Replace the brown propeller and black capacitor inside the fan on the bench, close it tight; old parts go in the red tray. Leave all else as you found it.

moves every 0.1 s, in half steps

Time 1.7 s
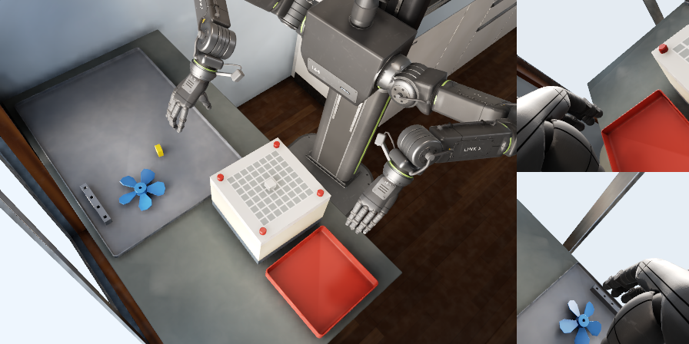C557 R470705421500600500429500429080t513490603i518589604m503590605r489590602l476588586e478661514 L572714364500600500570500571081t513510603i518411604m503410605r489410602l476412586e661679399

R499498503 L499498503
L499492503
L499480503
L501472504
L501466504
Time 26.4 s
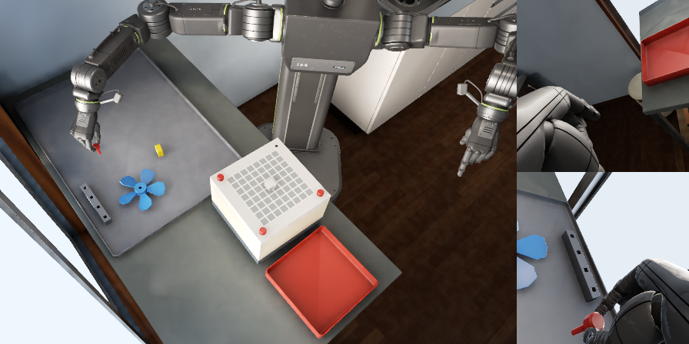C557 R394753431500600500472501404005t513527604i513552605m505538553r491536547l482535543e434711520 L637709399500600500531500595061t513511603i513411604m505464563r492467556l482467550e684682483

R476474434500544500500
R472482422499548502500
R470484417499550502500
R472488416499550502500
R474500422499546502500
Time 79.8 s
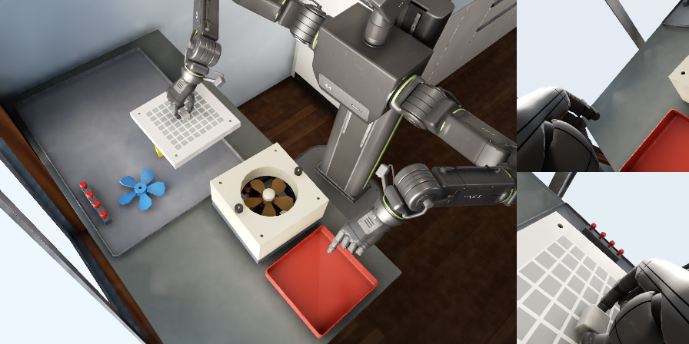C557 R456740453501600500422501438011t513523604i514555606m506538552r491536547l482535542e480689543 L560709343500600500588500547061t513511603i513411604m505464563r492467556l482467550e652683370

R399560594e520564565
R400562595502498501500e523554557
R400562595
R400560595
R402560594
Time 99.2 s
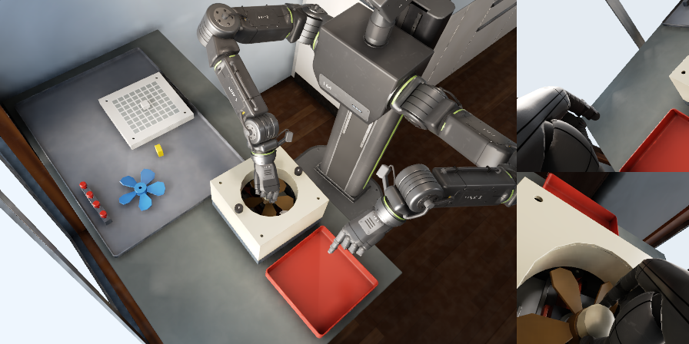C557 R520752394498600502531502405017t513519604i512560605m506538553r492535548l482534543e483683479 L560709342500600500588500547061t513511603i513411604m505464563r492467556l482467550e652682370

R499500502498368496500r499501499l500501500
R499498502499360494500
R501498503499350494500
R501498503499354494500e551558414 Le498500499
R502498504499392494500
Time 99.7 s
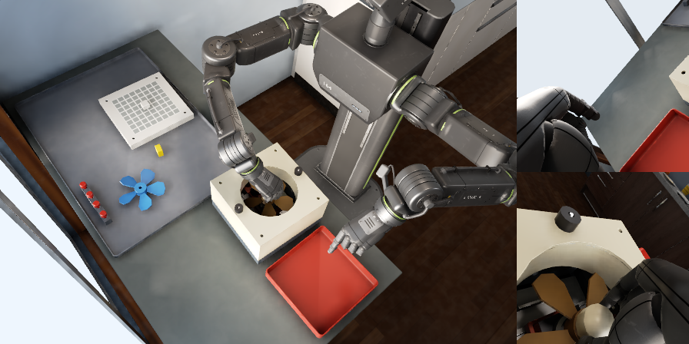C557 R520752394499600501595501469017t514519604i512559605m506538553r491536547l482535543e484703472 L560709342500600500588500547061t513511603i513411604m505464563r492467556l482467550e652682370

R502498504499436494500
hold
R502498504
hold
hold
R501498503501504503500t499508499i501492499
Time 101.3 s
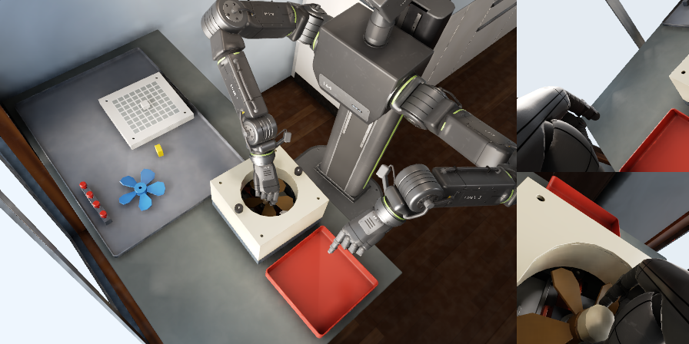C557 R520752394499600502519502402025t513513604i512566605m506536560r491534552l482533547e489674477 L560709342500600500588500547061t513511603i513411604m505464563r492467556l482467550e652682370

R499496502496610500500i501500500e515506474
R498496499496624500500e504544460
R499496497496636502500r500500502l500500501
R500496500497646501500l500500501e556514420
R502496501498650503500e586490410
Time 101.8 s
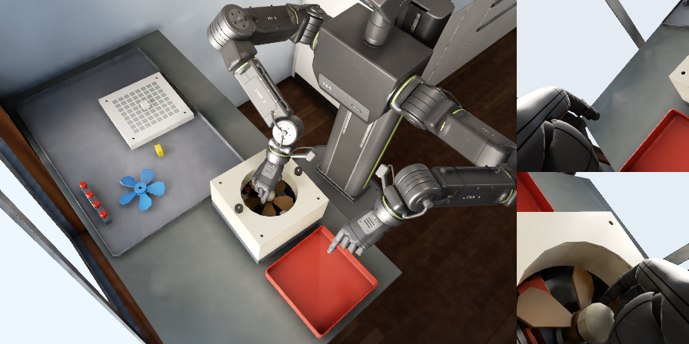C557 R520752394501600501448502415025t513513604i513566605m505536562r491534554l482532549e493677469 L560709342500600500588500547061t513511603i513411604m505464563r492467556l482467550e652683370

R502496504500652504500r500500501e605484408
R502496504501636503500e609478420
R502496504501592503500
R502496504499550502500
hold
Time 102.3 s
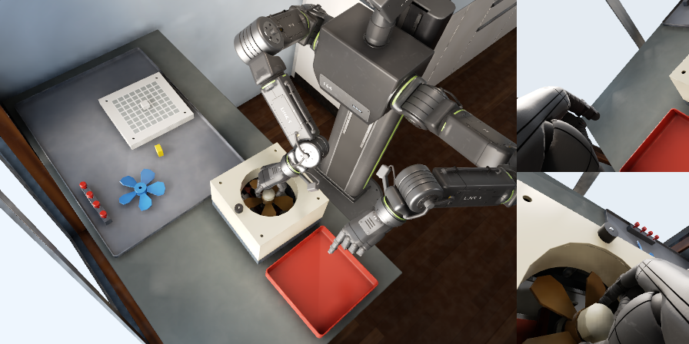C557 R520752394500600500401500487025t513513604i513566605m505536562r491534555l482532550e510673455 L560709342500600500588500547061t513511603i513411604m505464563r492467556l482467550e652682370

R501498503500506500500
R501500503
Rt500502500i500498500
Rt500505500i500493500
R501498503i500495500
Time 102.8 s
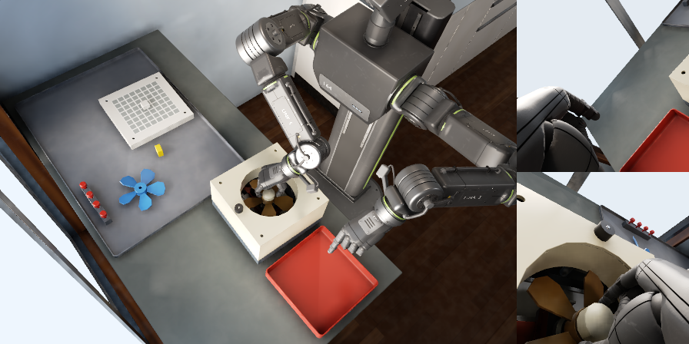C557 R520752394500600500400500490022t513515604i513563606m505536562r491534555l482532550e510673455 L560709342500600500588500547061t513511603i513411604m505464563r492467556l482467550e652682370

Rt499504500i499495500
Rt499504500i499500500
Rt500504500
Rt500501500i500496499
Rt500505499i501489498m500500499r500500499
Rt501511497i502484496m500500497r500500497l501501498
Rt501514496i502483496
R501498503500496500500m500500497l501501498
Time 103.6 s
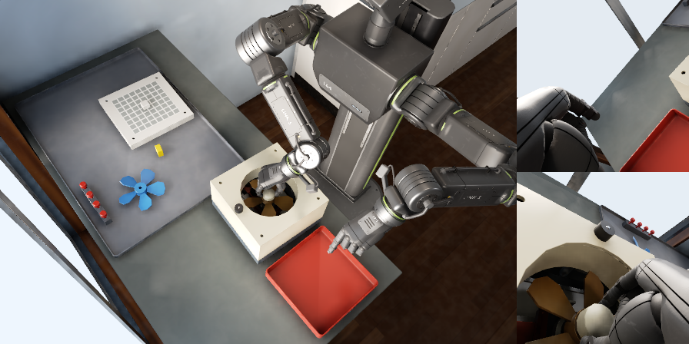C557 R520752394500600500400500490016t512520604i513560605m505536560r491534553l482533548e510673455 L560709342500600500588500547061t513511603i513411604m505464563r492467556l482467550e652682370

R501498503500462500500t502514496m500500497r500500498l501500498e469508518
R501498503500418500500i502484496r500500498l500500498
R501498503500378500500t501514497m500500497r500500498l500500498e424494566
R500498504499358497500e406508582
R502498504499350497500m500500498r500500498l500500498e397530590
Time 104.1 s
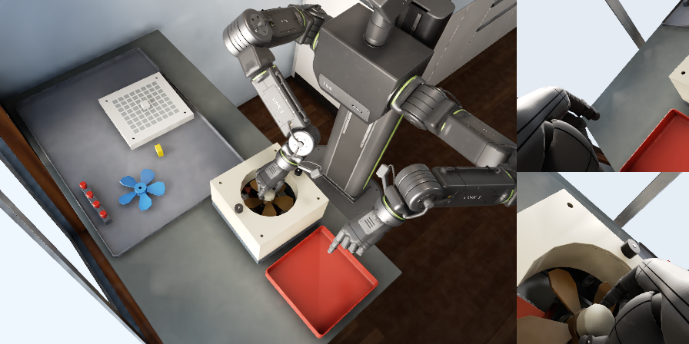C557 R520752394500600501414500449015t514519604i512559605m505536556r492534551l482533546e500673463 L560709342500600500588500547061t513511603i513411604m505464563r492467556l482467550e652682370

R502498504499350497500e395554592
R501498506498352499500m500501498r500501498l500501498
R500500504498358499500
R500498504497366498500
R499498502497372498500
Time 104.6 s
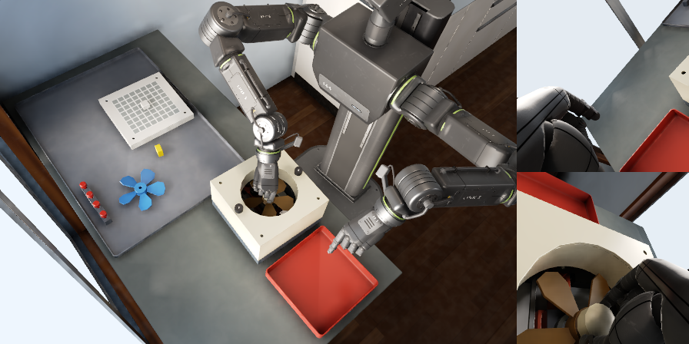C557 R520752394499600503506503400015t514520604i512560605m505537553r492535548l482534543e485681478 L560709342500600500588500547061t513511603i513411604m505464563r492467556l482467550e652683370

R499498502497376498500t499514496r500501499l500501500
R499500502498368496500
R499500502498358496500
R501500503499350494500
R502498504499354494500e551556414 Le498500499
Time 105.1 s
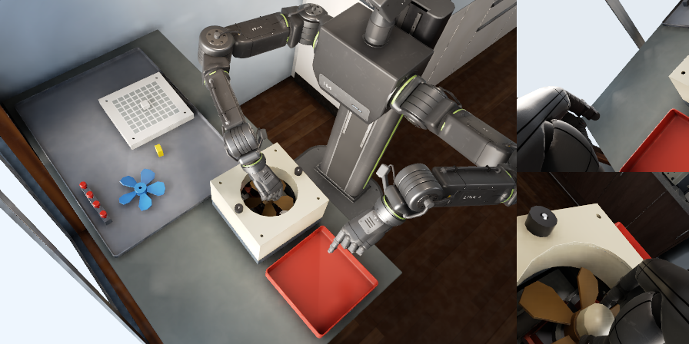C557 R520752394498600502582502443016t514520604i512559605m505537553r492536547l481535543e482701476 L560709343500600500588500547061t513511603i513411604m505464563r492467556l482467550e652683370

R503498502499392494500
R503498502498436496500
hold
hold
hold
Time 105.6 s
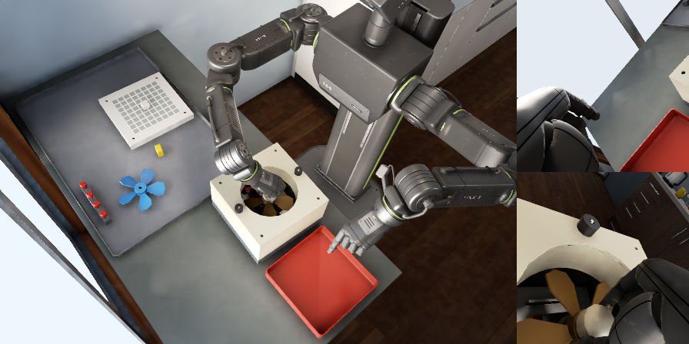C557 R520752394501600500599499487016t513519604i512559605m505537553r492536547l481535543e487705467 L560709342500600500588500547061t513511603i513411604m505464563r492467556l482467550e652683370

R501498503502500501500
hold
hold
hold
R501498503500504500500t499508499i501493499
R501498503500514500500t501500500i500499500e495492508
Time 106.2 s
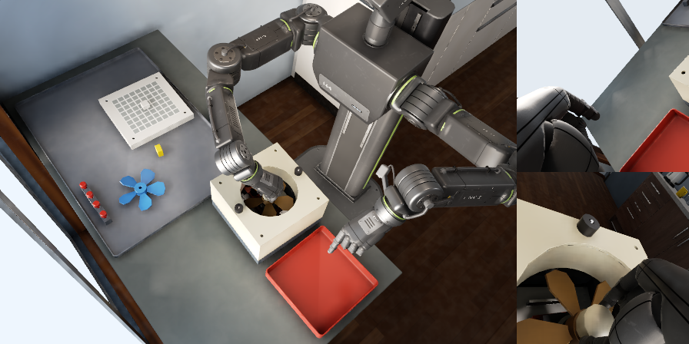C557 R520752394500600501599500487016t513519604i512559605m505537553r492536547l481535543e487704467 L560709342500600500588500547061t513511603i513411604m505464563r492467556l482467550e652683370

R501500503499552502500t500499500i500501500
R501500503499594502500t500499500i500502500e461464561
R500500504499628502500t500499500i500502500
R500498504498642499500t501498500i500502500e478400564
R502496504497634498500t500496500i500504500m500499503r500500501l500499502
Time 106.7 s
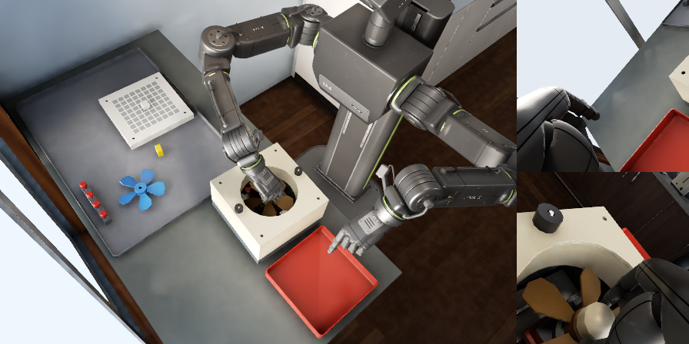C557 R520752394498600502574503433021t513516605i512562606m505537553r492536547l481535543e482696477 L560709342500600500588500547061t513511603i513411604m505464563r492467556l482467550e652683370

R505496503497620498500t500497500m500499506r500498505l500499503e546340506
R504496505497608498500m500499506l501498504e570348483
R501496506499604497500m500500505r500499503l500499502e562392478
R500498507499602497500m500500504r500500502l501499503e535456480
R499496502498606499500r500500502e509510479
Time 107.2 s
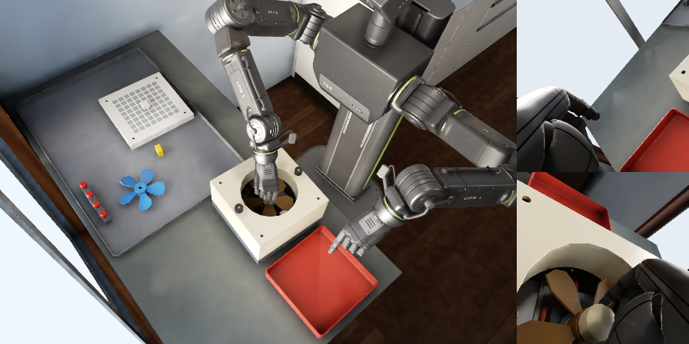C557 R520752394500600502507502400025t513513605i512565606m505536561r492534552l482533547e491671476 L561709342500600500588500547061t513511603i513411604m505464563r492467556l482467550e652683370

R498496499497618501500e501544465
R499496497496634502500r500500502l500500502
R500496500496644502500l500500501e552516424
R502496501498650503500e582496410
R501496503498650503500e595494409
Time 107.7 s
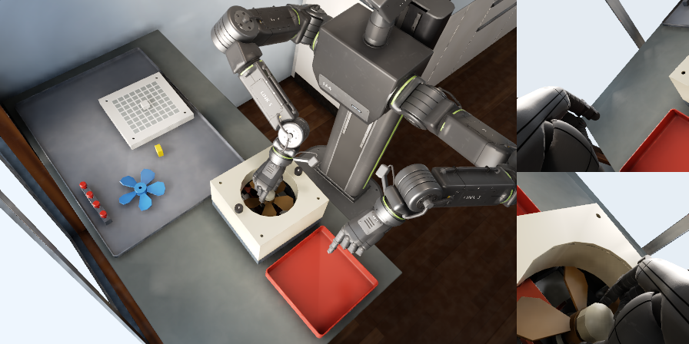C557 R520752394501600501427502431025t513513605i512566606m505536562r492534555l482533550e496675466 L560709342500600500588500547061t513511603i513411604m505464563r492467556l482467550e652683370

R502496504501642503500e608484417
R502496504501602503500
Re558486466
R502498504
hold
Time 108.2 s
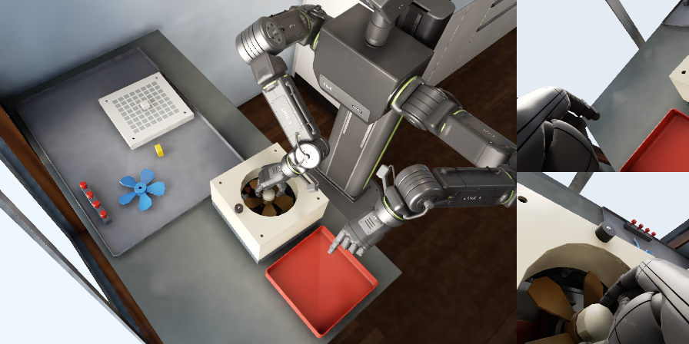C557 R520752394500600500401500488025t513513605i512566606m505536562r492534555l482533550e511672455 L560709342500600500588500547061t513511603i513411604m505464563r492467556l482467550e652683370

R501500503500502500500
hold
Rt500501500i501499500
Rt500505500i501494500
Ri500494500
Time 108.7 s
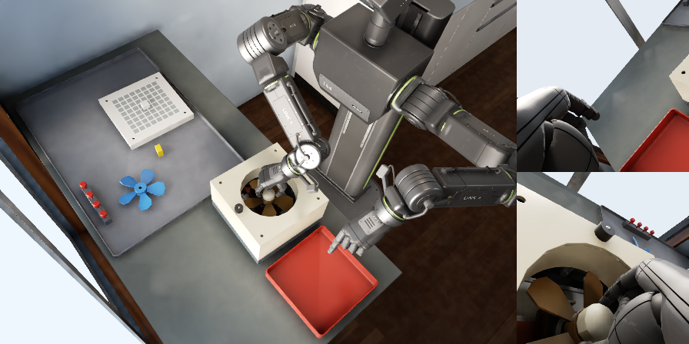C557 R520752394500600501400500490023t513515605i513564606m505536562r492534555l482533550e511672455 L560709342500600500588500547061t513511603i513411604m505464563r492467556l482467550e652683370

R500498504t500505500i500494500
Rt500504500i500499500
Rt499504500
Rt499501499i500496499
Rt500506499i501489498m500500499r500500499l500500499
Rt501512497i502484496m500500497r500500497l500500498
Rt501514497i502483496l501500498
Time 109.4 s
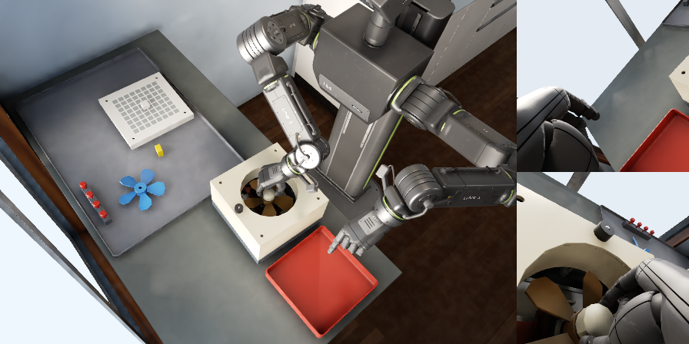C557 R520752394500600501400500490015t513520604i513559605m505536560r492534553l482533548e511672455 L560709342500600500588500547061t513511603i513411604m505464563r492467556l482467550e652683370

Rt501515496m500500497r500500498l501500498
R501498503500470500500m500500497r500500498l501501498e472510513
R501498503500426500500r500500498
R501498503499384497500m500500497r500500498l500500498
R501498503499360497500e406510580
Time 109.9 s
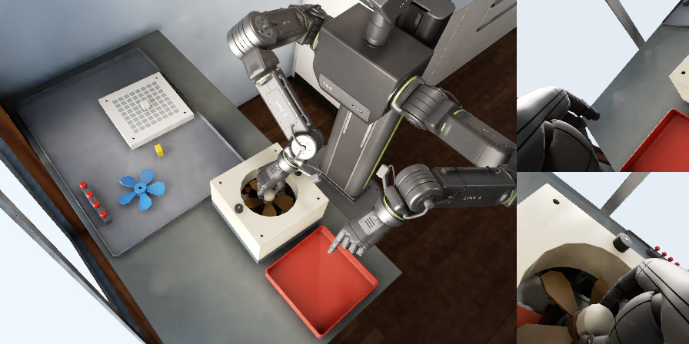C557 R520752394500600501412501452015t513520604i513559605m505536556r492534550l482533546e505673460 L560709342500600500588500547061t513511603i513411604m505464563r492467556l482467550e652683370

R502498504499352497500m500500498r500500498l500500498e398528589
R502498504498348499500e395552592
R502498504498352499500m500501498r500501498
R501500506498358499500
R500498504497364498500
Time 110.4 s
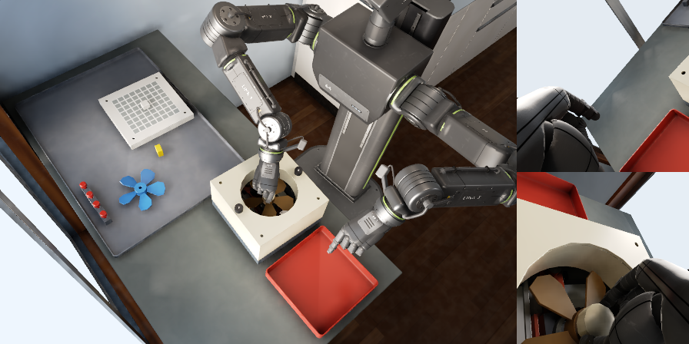C557 R520752394500600503493503400015t513520604i512559606m505537553r492534548l482533544e487679476 L560709342500600500588500547061t513511603i513411604m505464563r492467556l482467550e652683370

R501498503497368498500
R500498500497372498500
R500498500498366496500
R499498502499358494500
R501500503499350494500
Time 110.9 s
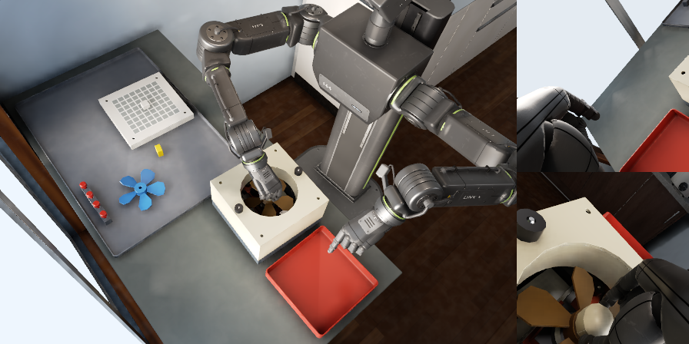C557 R520752394498600502575503433015t514520604i513559606m505537553r492534548l482533544e481696478 L560709343500600500588500547061t513511603i513411604m505464563r492467556l482467550e652683370

R502500504499352494500e548560414 Le498500499
R502498504499386494500
R502498504498432496500
hold
hold
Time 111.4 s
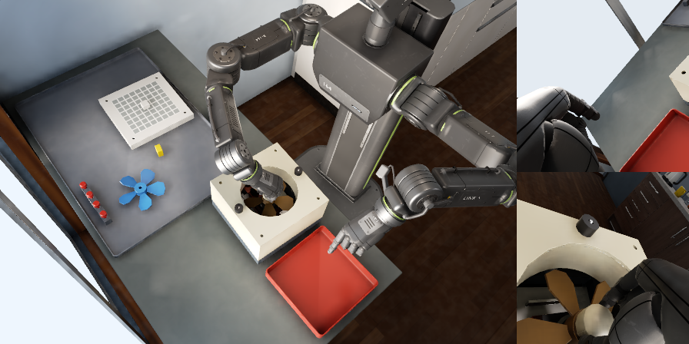C557 R520752394501600500599499487015t514520604i513559606m505537553r492534548l482533544e487704467 L560709342500600500588500547061t513511603i513411604m505464563r492467556l482467550e652683370

hold
hold
R501498503500504500500t499508498i501491498
R501498503500514500500t500501500i500499500e495492508
R501500503502552501500t500499500i500501500
R499500502501594503500t500499500i500502500e463458562
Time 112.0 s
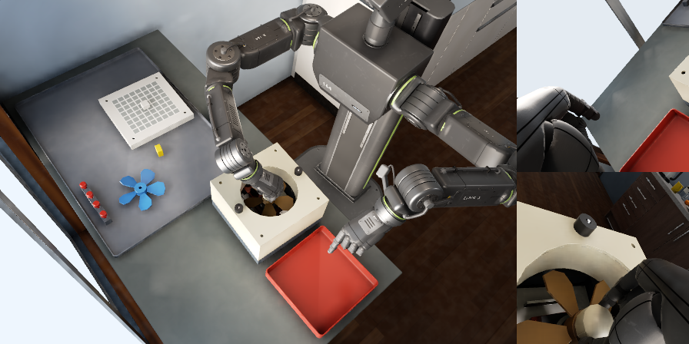C557 R520752394500600501598500479018t513518604i513560606m505537553r492534548l482533544e486703469 L560709342500600500588500547061t513511603i513411604m505464563r492467556l482467550e652683370

R501500503501628503500t500499500i500502500
R501498503497642501500t501498500i500503500
R502496504497634498500t500495500i500506500m500499503r500500502l500500501e506374539
R505494503495620497500m500499506r500501504l500499503e545344508
R504496505497608498500t499498500i500502500m500500507r500499504e569346485
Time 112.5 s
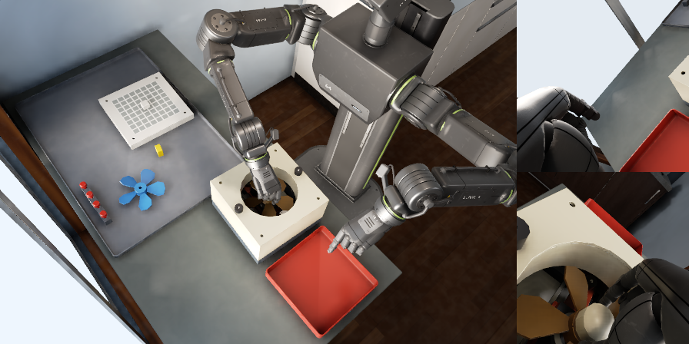C557 R520752393499600501547502412025t513513604i512566606m505536556r492535550l482533545e484684479 L560709343500600500588500547061t513511603i513411604m505464563r492467556l482467550e652683370

R501498506499604497500m500500505r500500502l500501503e561394480
R500498507499604497500m500500503r500500502l500500503e535456479
R498498503498610499500m500500502r500500502l500500502e508512477
R497496501496622502500e502544463
R498494499496636502500r499500502l500500501
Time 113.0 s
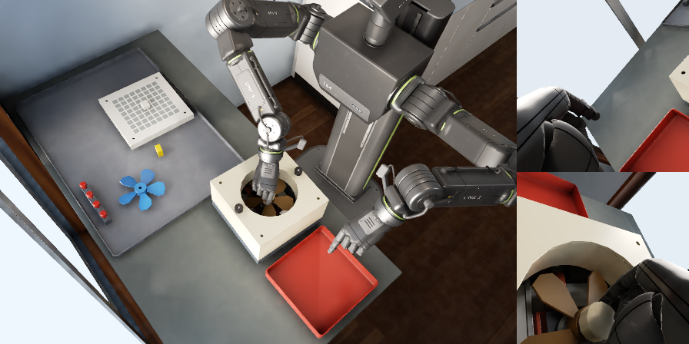C557 R520752394500600503476503403025t513513604i512566606m505536562r492534554l482533549e491674474 L560709342500600500588500547061t513511603i513411604m505464563r492467556l482467550e652683370

R501494498496646502500e555516421
R501494498498650503500e585492409
R502496501498652503500e600490407
R502498504501638503500e608482417
R502498504501598503500
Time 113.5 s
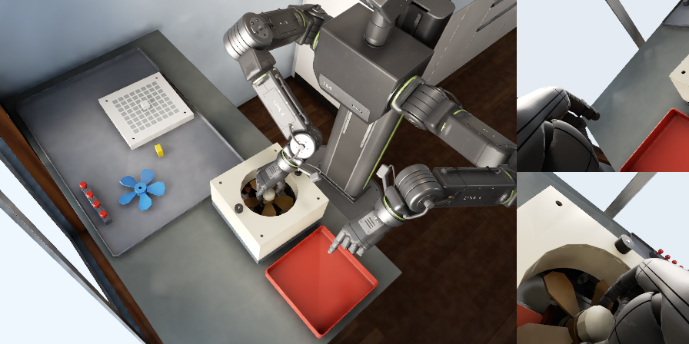C557 R520752393501600500406501467025t513513604i512566606m505536562r491534555l482533550e505674459 L560709342500600500588500547061t513511603i513411604m505464563r492467556l482467550e652683370

hold
hold
R501498506
hold
Rt500501500i500498500
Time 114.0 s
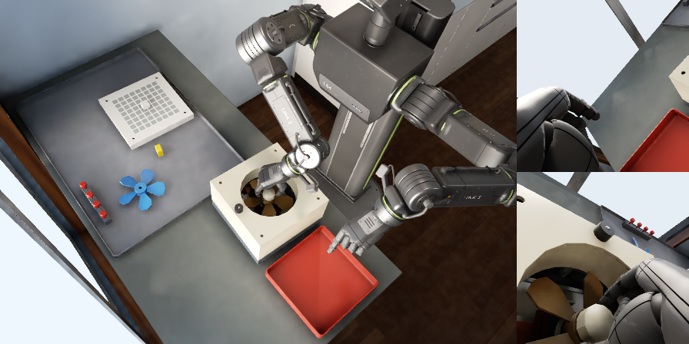C557 R520752394500600501401500490025t513513604i512566606m505536562r491534555l482533550e510673455 L560709342500600500588500547061t513511603i513411604m505464563r492467556l482467550e652683370

Rt500505500i500494500
hold
Rt500505500i500494500
Rt500504500i500498499
R501498503t499500500i500496499
Rt500506499i501491498
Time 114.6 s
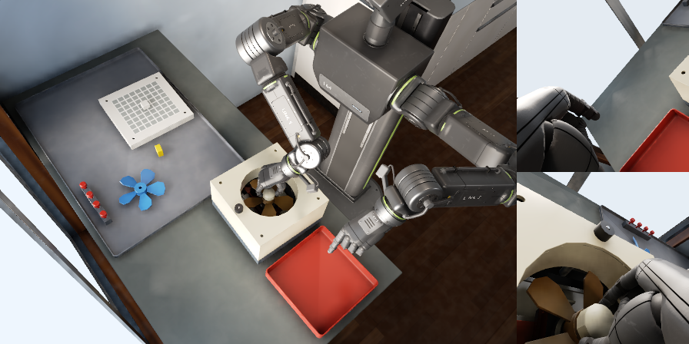C557 R520752394500600501401500490018t513518604i512561605m505536562r491534555l482533550e510673455 L560709342500600500588500547061t513511603i513411604m505464563r492467556l482467550e652683370

Rt501511498i502485497m500500498r500500498l501500498
Rt501515497i502482496m500500497
R501498503500468500500i502483496r500500498e473506516
R501498503498422499500t501511497i502487497m500500497r500500498l501500498
R501498503498380499500t500508498i501490498r500500498e427492565
R501498506498358499500t500509498i501488498m500500497r500500498l500500498e405510581
